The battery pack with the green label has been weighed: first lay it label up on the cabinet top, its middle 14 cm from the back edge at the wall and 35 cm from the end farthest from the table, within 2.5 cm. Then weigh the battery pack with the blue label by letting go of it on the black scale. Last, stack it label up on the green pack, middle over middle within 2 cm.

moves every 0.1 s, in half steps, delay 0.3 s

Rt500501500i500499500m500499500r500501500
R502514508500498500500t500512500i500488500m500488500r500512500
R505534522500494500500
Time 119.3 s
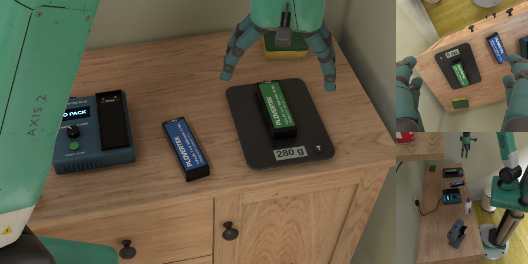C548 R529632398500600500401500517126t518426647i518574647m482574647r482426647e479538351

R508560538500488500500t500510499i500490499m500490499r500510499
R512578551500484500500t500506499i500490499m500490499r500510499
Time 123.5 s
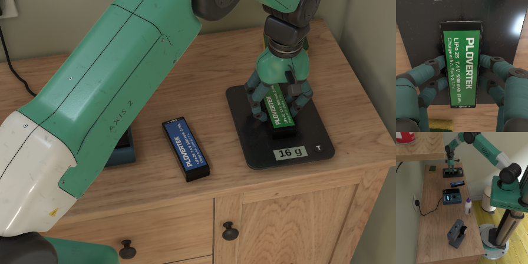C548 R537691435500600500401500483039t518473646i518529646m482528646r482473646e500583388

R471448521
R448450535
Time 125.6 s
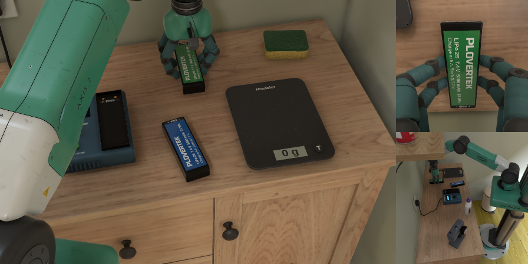C548 R495691466500600500402500482039t518473646i518529646m482528646r482473646e474589405

R500516500
R500506500
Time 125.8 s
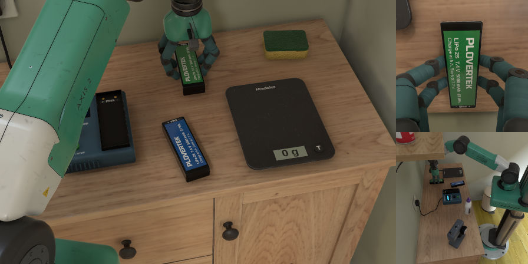C548 R495692466500600500402500482039t518473646i518529646m482528646r482473646e474590405

hold
R500500500
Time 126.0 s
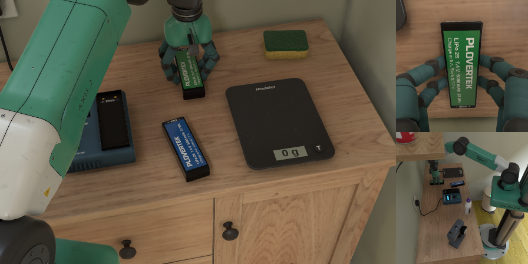C548 R495695466500600500402500482039t518473646i518529646m482528646r482473646e474592406

hold
R500502500t500523491i500466486m500466486r500532487
R500500500t500508498i500487497m500488497r500512497
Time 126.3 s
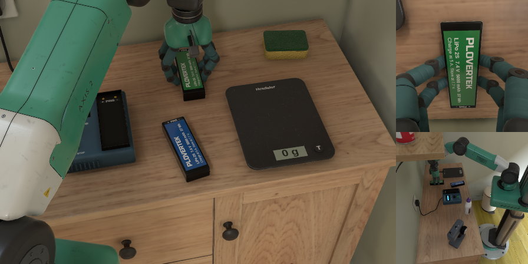C548 R495695466500600500402500482039t518473646i518529646m482528646r482473646e474592406

Rt500499500i500501500m500501500r500499500
R500496500t500497500i500503500m500503500r500497500
R500490500t500496500i500505500m500505500r500496500
R500476500t500484500i500516500m500516500r500484500
R500460498t500484500r500484500
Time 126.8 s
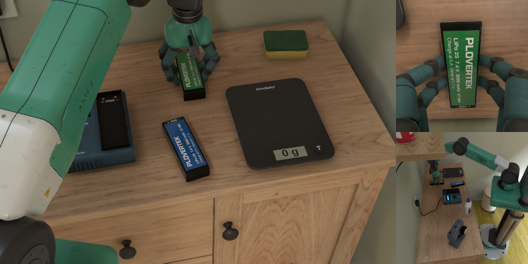C548 R495695466500600500402500482042t518471646i518530647m482529646r482471646e474592406

R498440490500496500500t500489500r500488500
R499426476500494500500i500504500m500504500
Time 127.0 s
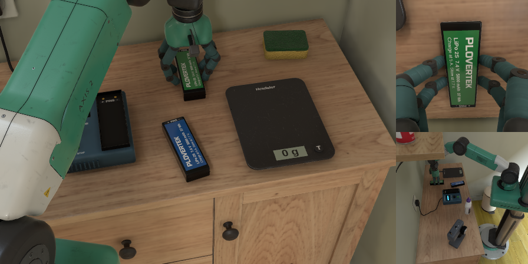C548 R495695466500600500402500482047t518469646i518532647m482532647r482469646e474592406

R499440444500492500500r500499500
R498464412500492500500
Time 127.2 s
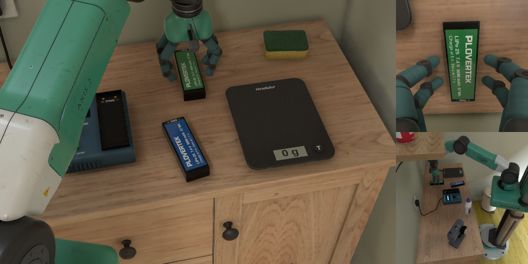C548 R495689466500600500402500482073t518455647i518544647m482544647r482456647e473586404

R497484396498490500500
R497494392498490500500
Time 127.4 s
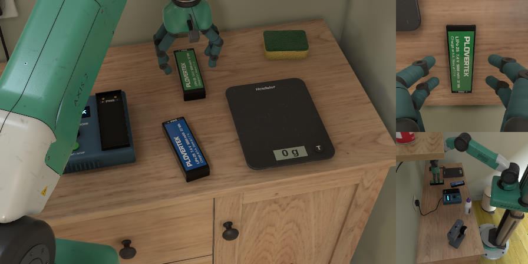C548 R494681463500600501402500479076t518454647i518546647m482546647r482454647e473578400

R497500390498490500500
R497500390500490500500
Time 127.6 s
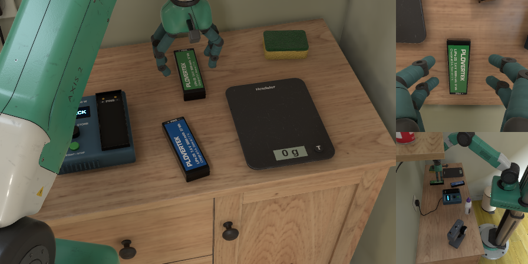C548 R494679453500600501403500476076t518454647i518546647m482546647r482454647e473569394

R497502394500490500500
R497506400498490500500
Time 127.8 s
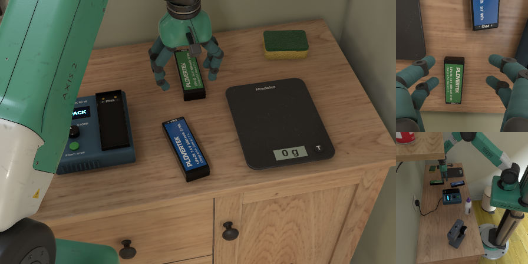C548 R494678444500600500404500473076t518454647i518546647m482546647r482454647e473565391

R498516422498492502500
R499522448
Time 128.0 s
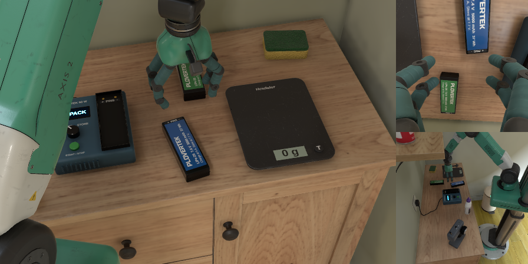C548 R493678430500600501405501469076t518454647i518546647m482546647r482454647e474557383

R499518474498498500500
hold
